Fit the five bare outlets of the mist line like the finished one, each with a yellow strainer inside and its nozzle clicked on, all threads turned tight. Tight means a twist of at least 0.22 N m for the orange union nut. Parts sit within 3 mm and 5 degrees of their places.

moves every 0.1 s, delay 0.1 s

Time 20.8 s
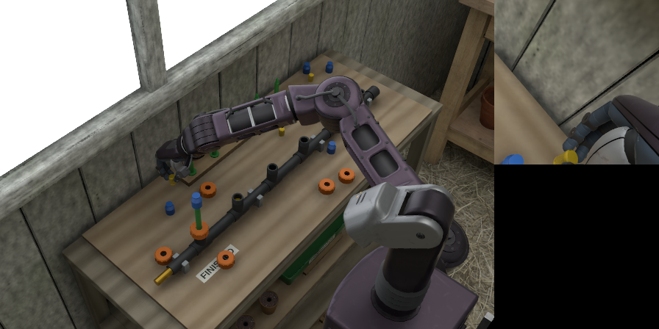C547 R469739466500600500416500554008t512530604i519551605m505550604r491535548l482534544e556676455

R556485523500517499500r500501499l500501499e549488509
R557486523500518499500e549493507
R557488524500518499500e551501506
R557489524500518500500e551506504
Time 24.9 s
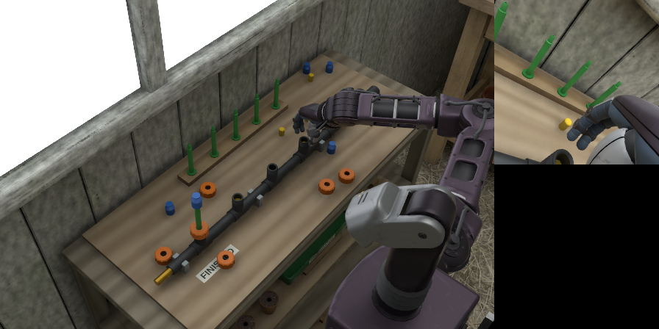C547 R540740498493600504452493587037t512515604i520564605m505564605r492534555l482533549e618690452

R506494545498500497500r500499501
R507507552498500497500
R507515553499500497500
R507521549499500498500
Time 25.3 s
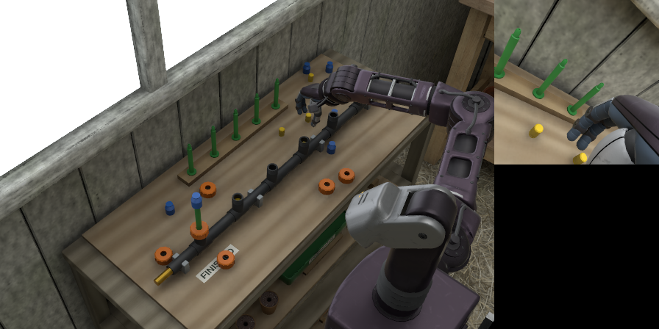C547 R543740515497600501451497587037t512515604i520564605m505564605r492534556l482533550e609687456

R507524545499500498500
R505524535500500498500
R503520524
R502513512
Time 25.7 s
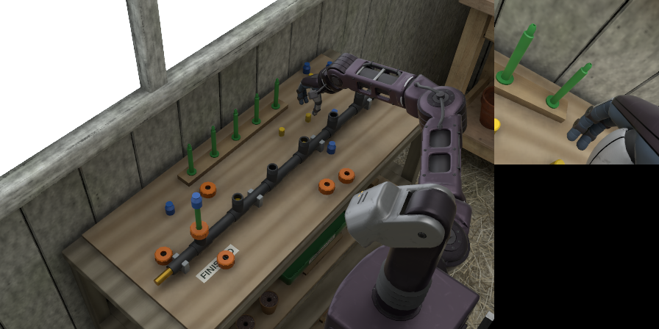C547 R545749532500600500451500587037t512515604i520564605m505564605r492533556l482533550e596691460

hold
hold
hold
hold
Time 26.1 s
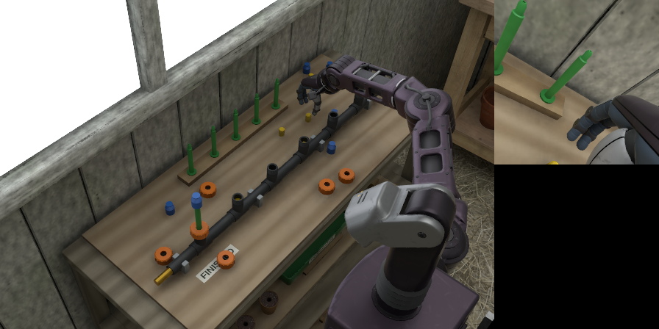C547 R545751534500600500451500587037t512515604i520564605m505564605r492533556l482533550e595692461

R500507498500501499500t500511500i500488500m500488500
R501515497
R501518497t500511501i499488500m500488500
R500515498t500503501
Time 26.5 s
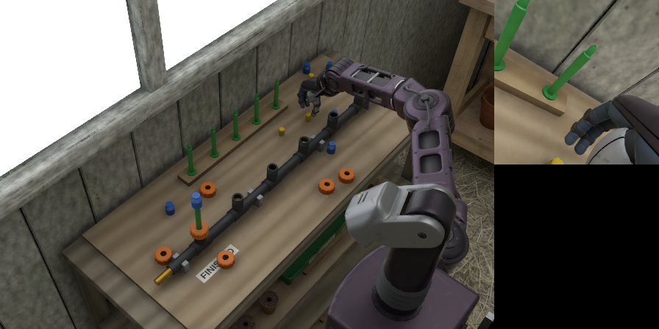C547 R546755534501600500452500588018t512524604i520554605m505554606r492533556l482533550e594693461

R500509498t500502500
Rt500503499i500497500m500498499r500500499
Rt501508497i500496499m500496498r500500498l501500499
Rt501512496i499493498m500493497r500500497l501500498
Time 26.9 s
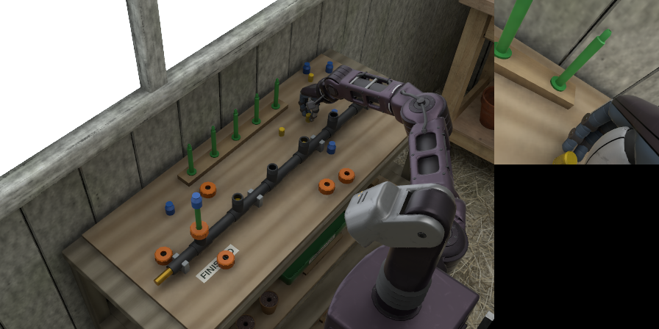C547 R546758534501600500452500588011t513527604i520550606m505550605r492533556l482533550e594694461

hold
Rm499494498r500500497l500500498
Rl500500498
Ri499495498m499495498r500500498
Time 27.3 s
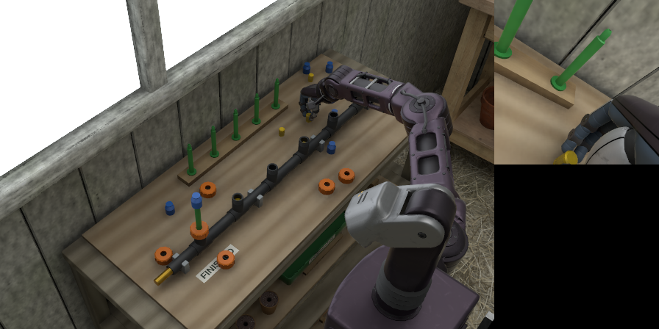C547 R546758534501600500452500588008t513528604i520549605m505548605r492533552l482533547e594694461

Rt501508497m500496498r500500498l501500498
R500496498t501507498i499496498r500500498
R501485497m500497499r500500498l500500498
R503471495t501509498i499495499m500496499r500501498
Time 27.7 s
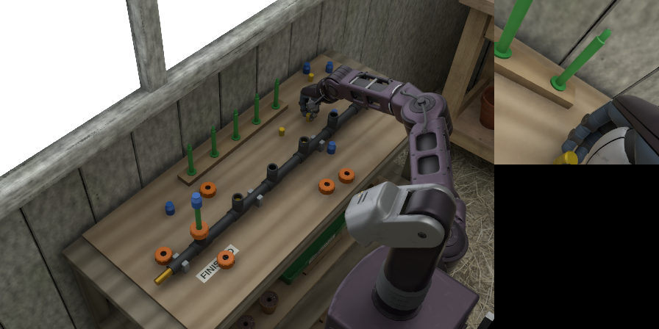C547 R546758534501600500452500588008t513528604i519549605m505548605r492533550l483533545e595694461

R509458489t500511497m500496498
R516452482i499494498m500495498l500501499
R522454475t500508498i500495498m500496498r499501499
R525462472t500506499i500497499m500497499
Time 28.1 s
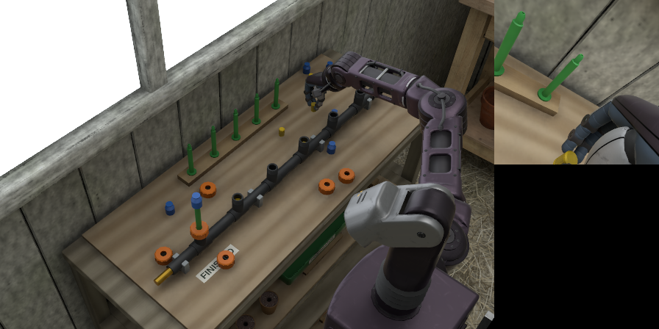C547 R550742529501600501452500588008t512528604i519549605m505548605r492534548l482534544e607688457

R524477473t500504499i500498499m500498499r500501500
R520490478t500503499r500501501l500500501
R511498486499499500500i500499499m500499499r500500502l500500502
R504500494t500502500i500499500m500499500r500500503
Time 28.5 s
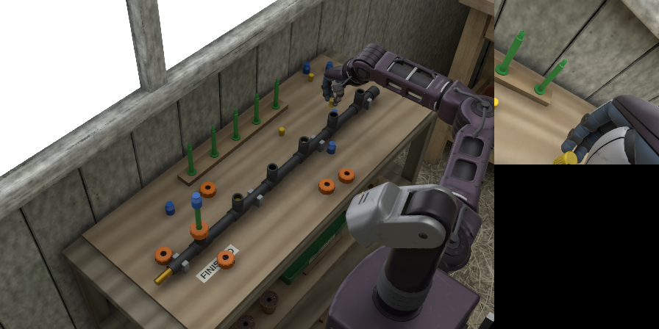C547 R559734520501600501452500588009t512527604i520549605m506549605r492535549l482534544e619690452

Rt501503499r500499503l501499502
Rt501507498i499497499m500497499r500500501
Rt501506498
R500504499t500503499i499498499m500498499
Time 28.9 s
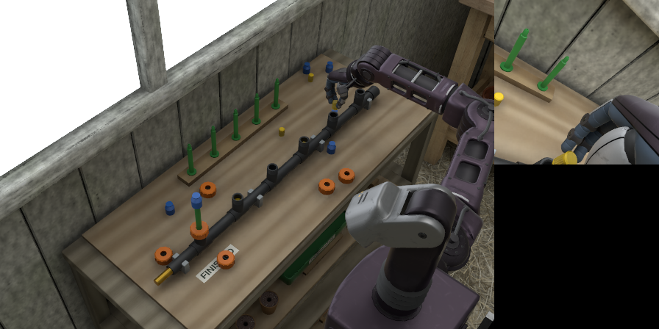C547 R559734519500600500451500587009t513528604i520549605m506549605r492535551l482533546e619690452

R499512500
R499519501t501505499m499497499
R499520500t501509498i499496499m499496498r500500499l500501499
R500515499t501510497r500500498
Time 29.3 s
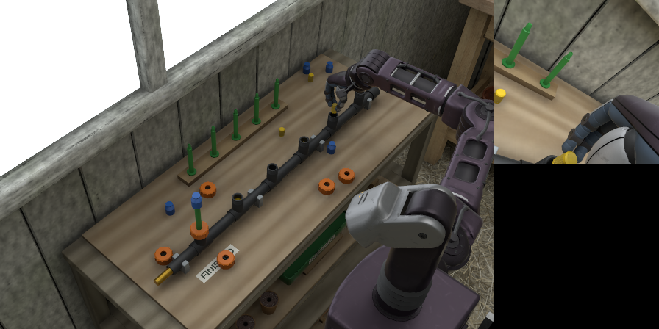C547 R559739520500600500451500587009t513527604i520549605m505549605r492535551l482533546e618691452

R500508498m500496498l500500498
Rt500507498m500497499r500500498l500500498
Rt500505499i500496499r500501498l500501499
Rt500504499i500497499r500501499l500501500
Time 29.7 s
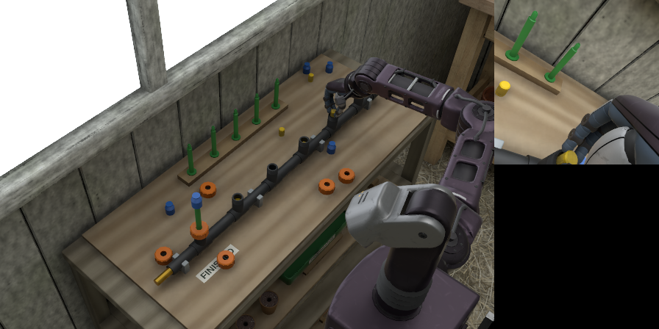C547 R559742520500600500451500587008t513528604i519549605m505549605r492535549l482534544e618692452

Rt500504499m500498499r500500501l500500501
Rt500503499i500498499
Rt500502500i500499500m500499500
Rt500501500i500500501m500499500r500500499l500500499
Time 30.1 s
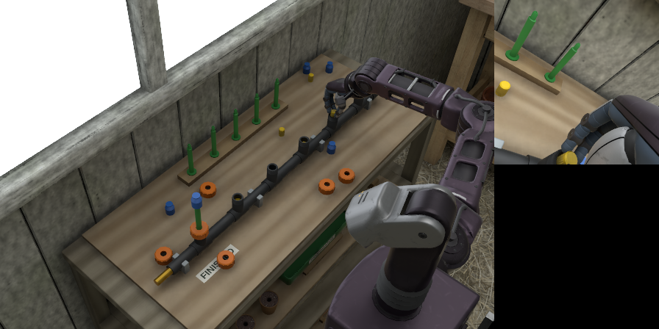C547 R559742520500600500451500587009t513527604i520549605m505549605r492535549l482534545e618692452

Rt500498500i500502500m500502500
Rt500496500i500505500m500504500
Rt500490499i501512499m500513499r500500501l500500501
Rt500489500i500514500m500514500r500499504l501498502
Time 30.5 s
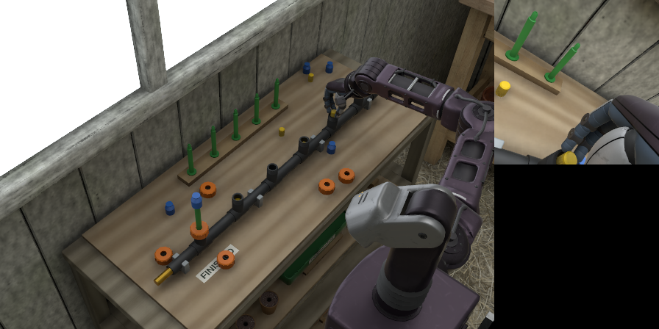C547 R559742520500600500451500587015t512524605i520552605m505551605r492535548l482534544e618692452

Rr500499503l501499505
Rt500496500i499505500
Rr500500502l500500503
hold
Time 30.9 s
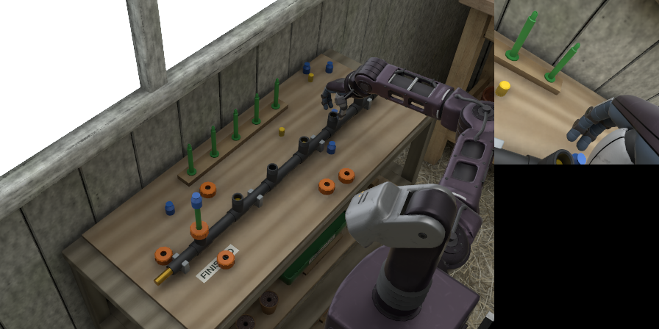C547 R559742520500600500451500587037t512515604i520564605m505564605r492534552l482533549e618692452

Rl500500501
Rr500500502l500500501
R497495499
R492487499
R480485499r500500501e487490506
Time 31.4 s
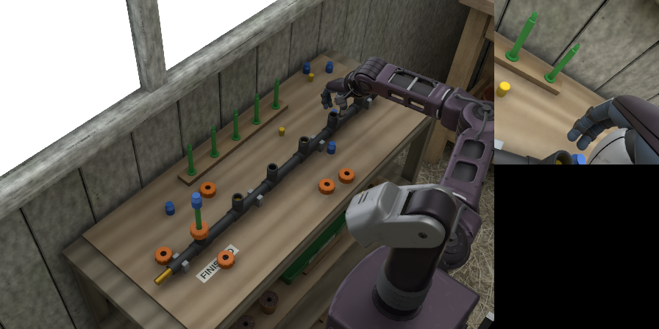C547 R558740520500600500451500587037t512515604i520564605m505564605r492534555l482533550e618691452

R465490499e476487511
R454501500e467489514
R451512500e461493515
R454520500
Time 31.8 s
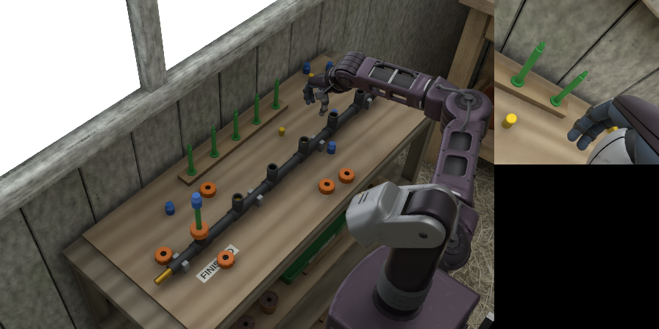C547 R543740520501600500451500587037t512515604i520564605m505564605r492534555l482533550e606687457

R459523499
R466524499
R475521499
R485516499
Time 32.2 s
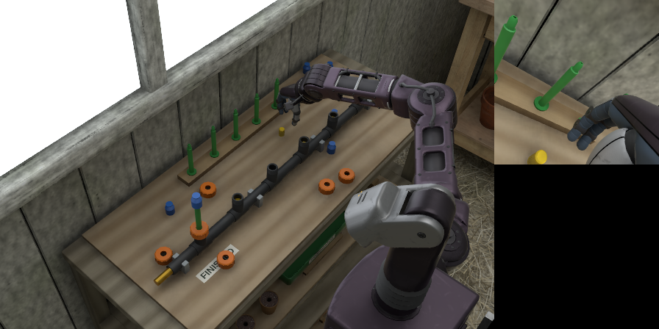C547 R529749520501600500451501587037t512515604i520564605m505564605r492534555l482533550e593688461

R494507499
hold
hold
R500499498
R500500498t500506500i500494500m500494500
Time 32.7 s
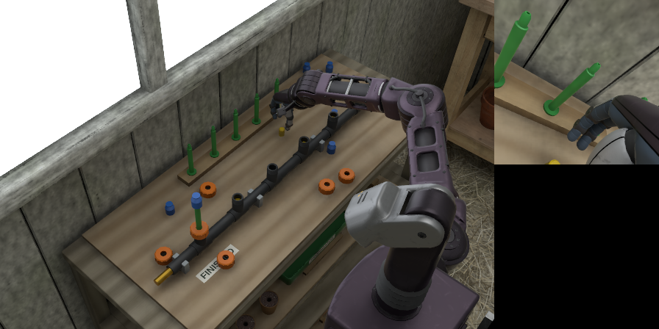C547 R527751520500600500451500587037t512515604i520564605m505564605r492534555l482533550e591689461

R500507498t500512500i500488500m500488500
R501514498500501500500i500488500m500488500
R500517498t500501500i500499500m500499500
R500514498t501505499i500498500m500497499r500500499l500500499
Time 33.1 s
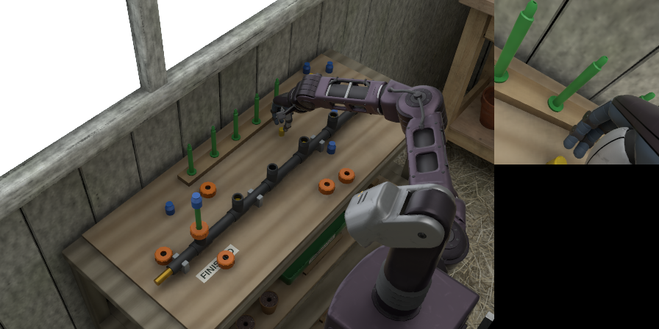C547 R527756520500600500452500588016t512525604i520553605m505553605r492534555l482533550e590691461

R500508498t500503500i500497500m500497500r499500500l501500500
Rt500503500i500495500
Rt500499500i500499500m501500500r500500501l500500501
Rt500504499i500497499m500497499r501500500l500500499
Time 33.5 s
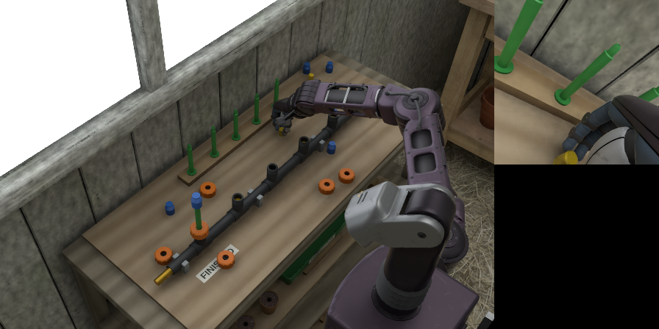C547 R527758520500600500452500588012t513526604i520551605m505551605r491534555l482533550e590692461

Rt501510497i499495498m500495498r500500498l500500498
Rt501512497i499494498m499494498
Rr500500497l501500498
Rl501500498
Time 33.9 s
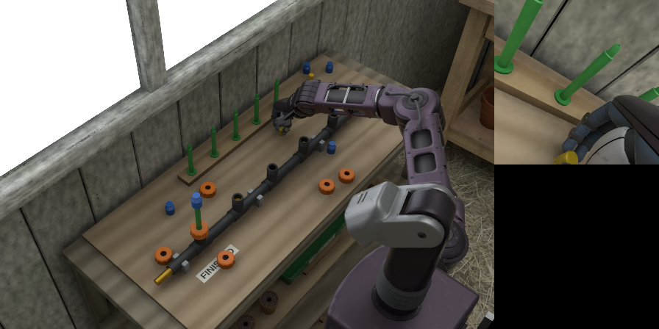C547 R527758520500600500452500588008t513529604i520550605m505550605r492534553l482533548e590692461

R500499499i499494499m500495498r500500498
R500497499r500500498l500500498
R499487497i499494498r500500498l500500498
R499475492e508488498
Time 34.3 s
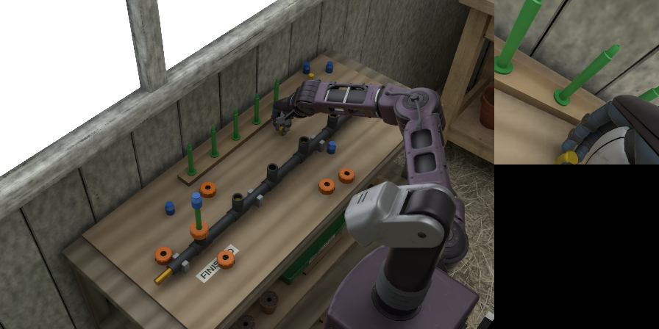C547 R527757520500600500452500588008t513529604i520549605m505550605r492534551l482533546e590691461

R496467478t500505499i499497499m500497499r500500498l500501498e515483496
R494466463t500504499r500501498l500501499e519483495
R492469453t500506498
R491473448l500501500
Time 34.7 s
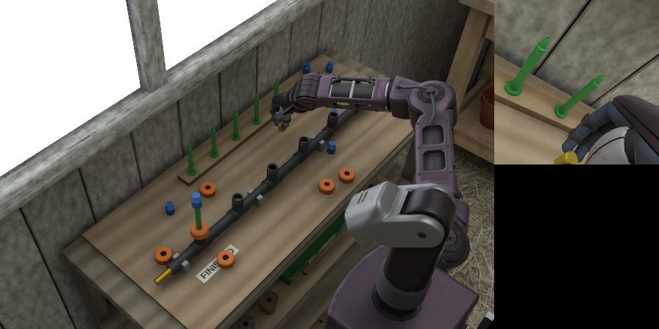C547 R525744508500600500452500588009t513528604i519550605m505550605r492534549l482534544e597685460

R491477446
R490479445i500497499r499501500
R491483447t500507498i500496499
R491486449t501508497m500496498r500501499l500500499e498491499
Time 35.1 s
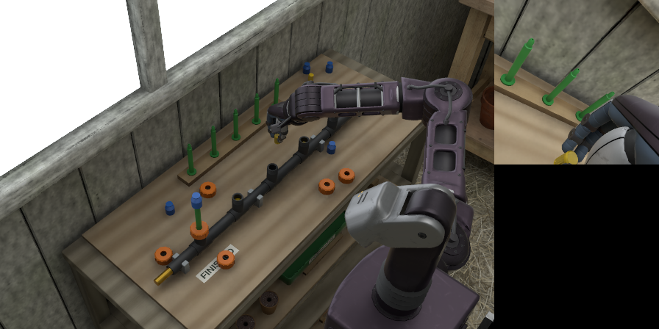C547 R522736488500600501452499588009t512529604i520550605m505550605r491535548l482535544e600683458

R492491457i499495498r500501499e496492500
R494496466t501508498e495493500
R496499480t501509497m500495498
Rt501511497
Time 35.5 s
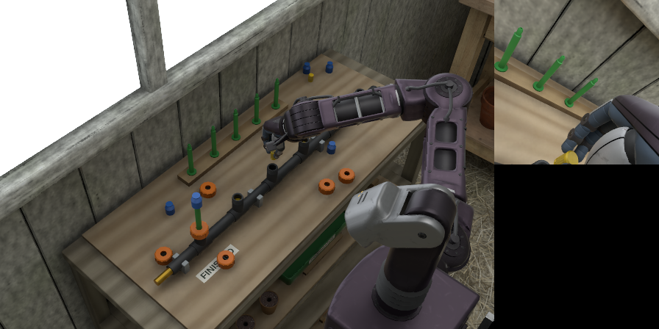C547 R520734475500600500452500588008t512529604i520549605m505550605r492536548l482535543e599680458

hold
Ri499495499r500500499
Rm499494498
hold
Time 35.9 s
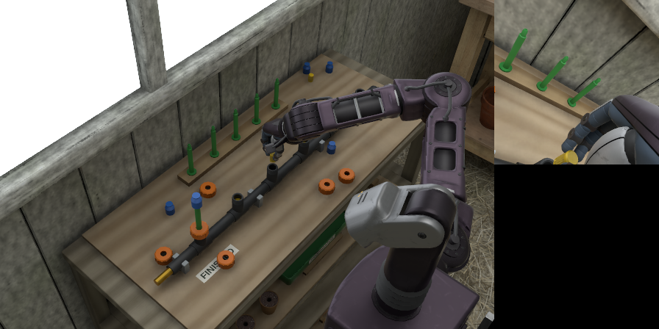C547 R520734474500600500452500588008t513529604i520549605m505550605r492536547l482535543e598680458

Rt501508498i499495498m500495498
R499500499t500505499i499497499m500497499
Rt500504499m500498499r500500501l500500501
Rt500503499i500499499r500500502
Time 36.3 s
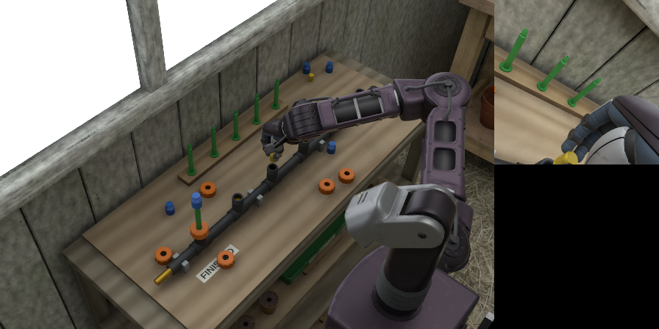C547 R520734474500600500452500588009t512528604i520549605m505550605r492536547l482535543e598680458

Rm500499499r500499503l501499502
Rt500502500i500499500r500499503l501499503
Rt500504499r500499503
R500504499t501509498i499496499m500496499r500500501
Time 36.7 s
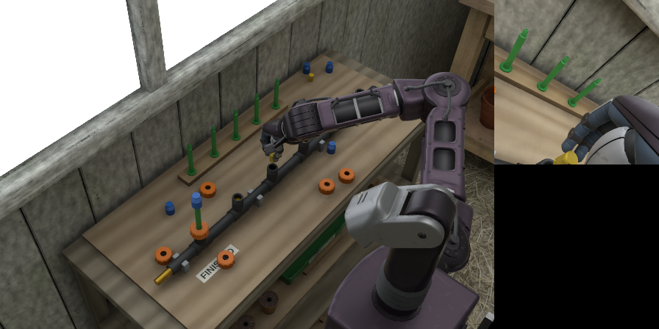C547 R520734474500600500452500588010t512528605i520550605m505550605r492535551l482534546e598680458

R500512499r500501499l500501499
R501519499t501506498i499497499m500497499
R500520499t500503499m500498499
R500515499t500502499i499498499r500499500
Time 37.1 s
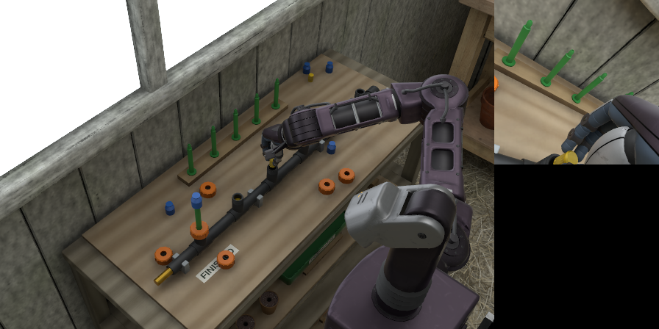C547 R520740474500600500452500588009t512528604i520549605m505550605r492536550l482535545e598682459

R500508499i500499499r500499501l500499501
Ri500499500m500499500r500499502l500499502
Rt501504499
Rt501508498i499496499m500496499
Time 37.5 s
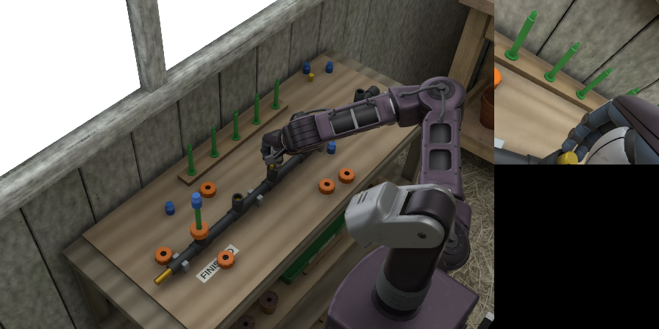C547 R520742474500600500452500588010t512528604i520550606m505550606r492534552l482534547e598683459

Rt501506499i499497499m500497499r500500499l500500499
Rt500502499i500499499m500499499r500500499l500500499
Rt500498500i500502500m500502500
Rt500496500i500504500m500504500
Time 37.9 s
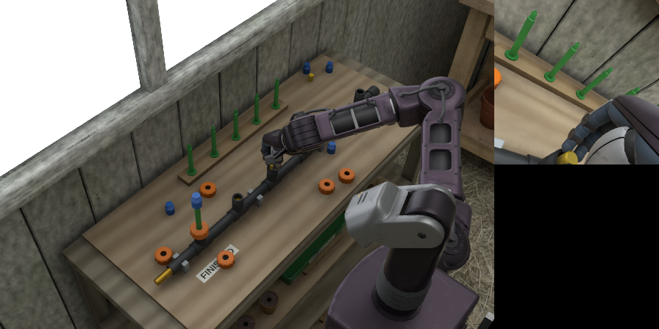C547 R520742474500600500452500588010t512528604i520550605m505551605r492534551l482533546e598683459

Rt500494500i500506500m500506500
Rt500489500i500512500m500512500r500500502l500500501
Rt500491500i500510500m500509500r500500503
hold
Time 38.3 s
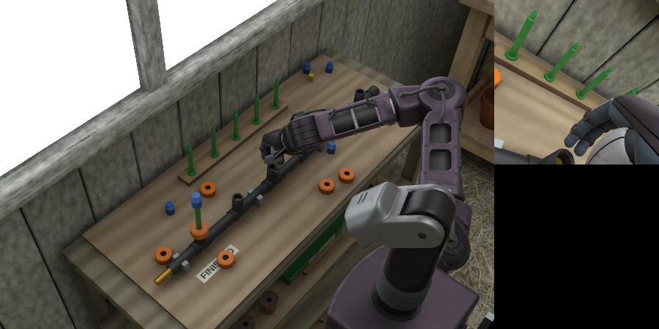C547 R520742474500600500452500588030t512518604i520561605m505561605r492534552l482533547e598683459

Ri500502500l500500501
Rr500500502l500500501
Rl500500501
Rl501499503
R498498498
R494489496501501499500
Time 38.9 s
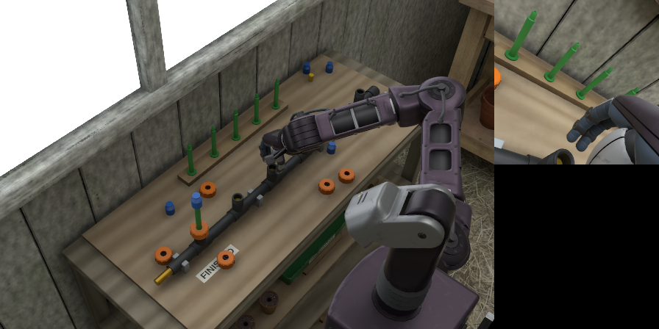C547 R520742474500600500452500588034t512516604i520563605m505562605r492534555l482533550e597683459

R486480495502502498500
R469476498502503496500
R454480503502504495500e444474500
R445487510502504495500e435473495
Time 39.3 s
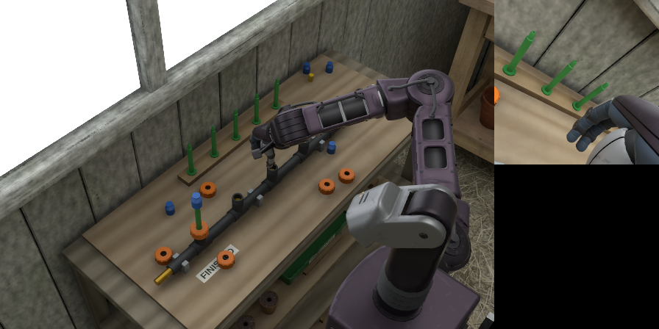C547 R510735474505600502455501590034t512516604i520563605m505562605r492534555l482532550e584677460

R443493516502503497500e437483492
R445498522
R448501525500499502500
R451502523499497504500
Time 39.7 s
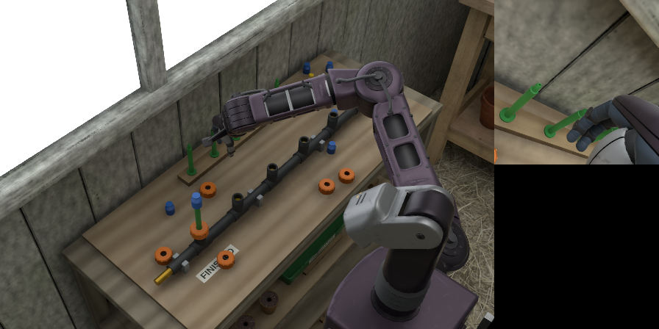C547 R488733482508600503458501591034t512516604i520563605m505562605r492534555l482532550e561674457

R456502516499495505500
R464502503499495505500
R474502492499496505500
R485501490
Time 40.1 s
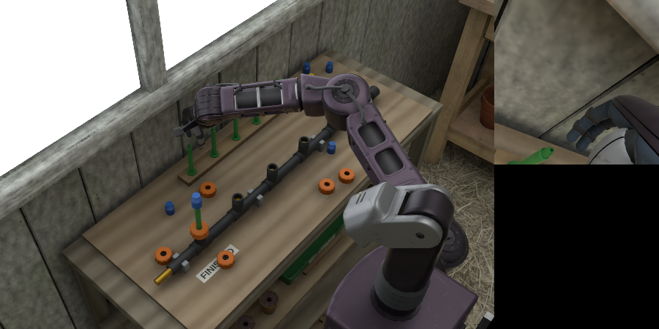C547 R473734485502600500452501588034t512516604i520563605m505562605r492534555l482532550e550678454

R495500494500499502500
hold
hold
hold
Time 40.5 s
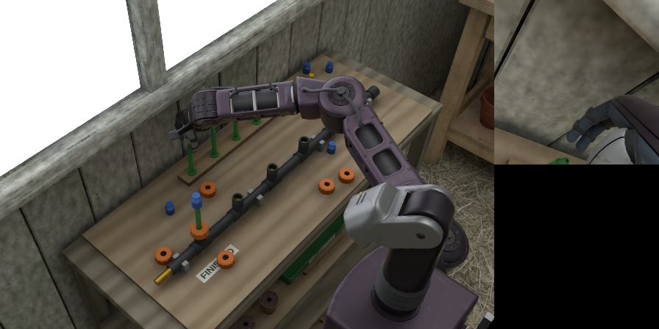C547 R471734484500600500452500588034t512516604i520563605m505562605r492534555l482532550e550679454

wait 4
R501506499t500512500i500488500m500488500
R501513499
R500517499t500512500i500487500m500488500
R500515499t500504500i500494500
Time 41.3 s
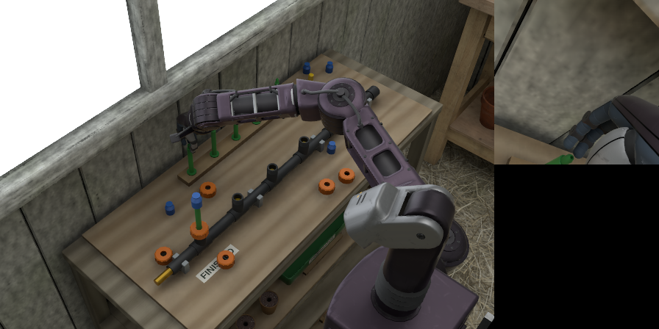C547 R472738484500600500452500588012t512527604i520551606m505551606r492534555l482532550e550681454

R500508499t500504500
Rt501503499i499497499m500497499l500500499
Rt501508498i499495499m500496498r500500498
Rt501511496i499493498m499493497l501500498
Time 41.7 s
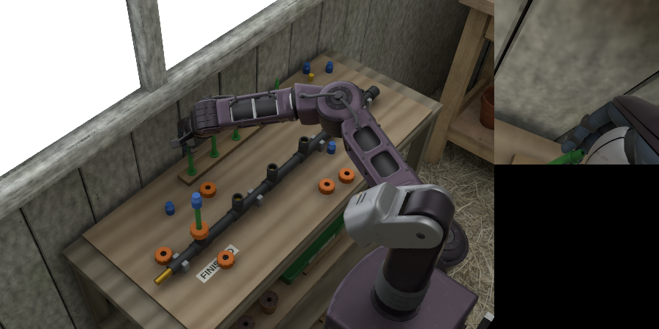C547 R472741484500600500452500588006t513529604i520548606m505548605r492534555l482532550e550682454

Rr500500497l501500498
Rl501500498
Rt501508498m500497499r500500498l500500498
Rt501507498r500500498l500500498
Ri499495498m501499499r500500498l500500498
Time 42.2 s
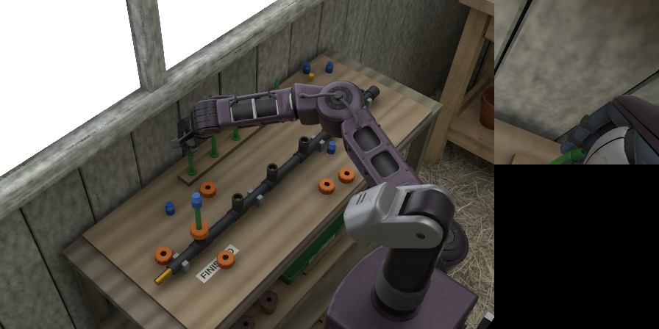C547 R472741484500600500452500588004t512530604i520548606m505546605r492534552l483532547e550682454

R500498498t500505499i499496499m501499500r500500498
R503489498t500503499i499497499m501500500l500501499
R509478497t500502499r499501499
R525471494i499497499r499501501l500501501
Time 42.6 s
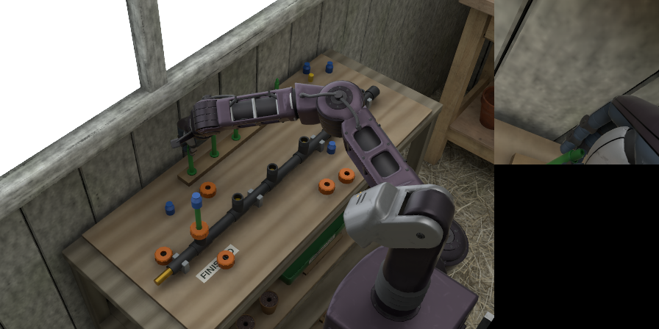C547 R472738484500600500452500588005t512529604i520548606m506547605r492534550l482533545e551680455

R541471490t500502499i499498499e543478509
R552473489r500500502l500500502
R554475488t501506499i499497499m499499500
R555476488t501509497i499495498m499498499r500500499l500500499
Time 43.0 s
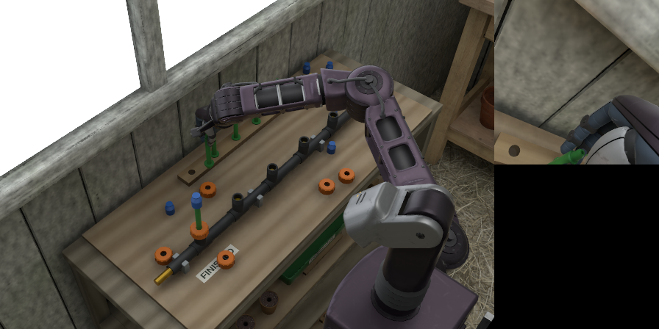C547 R488728481499600501452499588006t512529604i520548605m506546605r491535551l482534547e570673458

R554477487t502512497i499493498m499496499r500500498
R554479488t501509498i499494498m500497499e555495497
R551482488t501507498r500500498l500501498e551494493
R542488490t501505498i499495498m500498499e542496492
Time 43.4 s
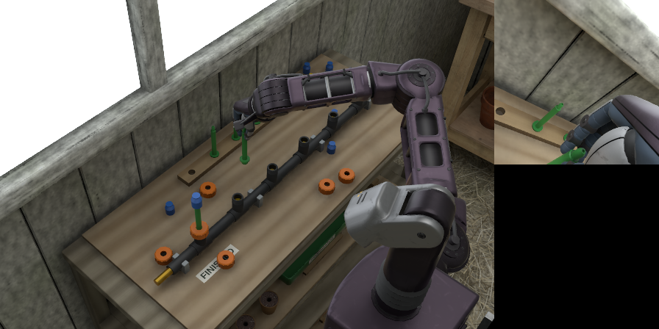C547 R509719477499600501452499588004t512530604i520548606m505546605r492535550l482534545e591671458

R532493492t501504499i499496499m500499500r500501499
R518497495t501503499i499497499l501500501
Rt501502500m501500500r500500501
Rr500499502l501499502
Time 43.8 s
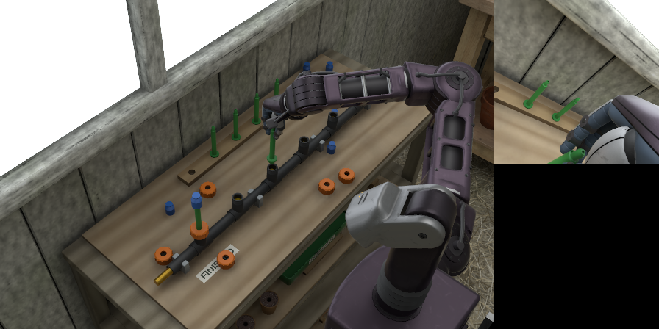C547 R520717474499600500452499588005t512529604i520547606m505546606r492535549l482534545e600672456

Rt501502500i499498499r500499503l500499502
Rt501502499l500499502
R500504500500500499500m499501500r500500502l500500502
R500513501501500497500r500500502
